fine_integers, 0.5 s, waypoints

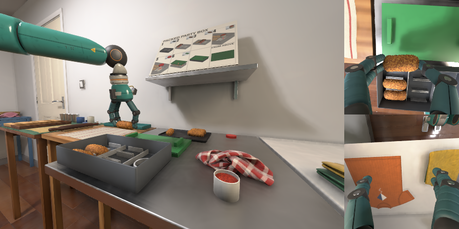R 379 -493 236, 0 0 -100, 0 100 0, 126, tips 0 -75 146, 12 74 147, -12 74 147. L 510 380 95, 20 5 -98, 0 -100 -5, 70, tips 0 44 146, 12 -43 147, -12 -44 147. Base. Head 24 4. Camera 177 37 160, 91 40 -7, 40 -92 0
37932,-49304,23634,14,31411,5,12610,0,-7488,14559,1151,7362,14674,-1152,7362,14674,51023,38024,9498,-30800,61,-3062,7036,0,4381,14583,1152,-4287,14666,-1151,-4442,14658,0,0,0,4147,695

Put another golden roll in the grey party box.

37921,-49318,23636,21,31413,-11,12610,0,-7487,14559,1151,7361,14675,-1151,7361,14675,45491,38963,9136,-30980,343,-2076,5429,0,3855,14556,1151,-3787,14666,-1152,-3842,14658,6,12,0,4146,698
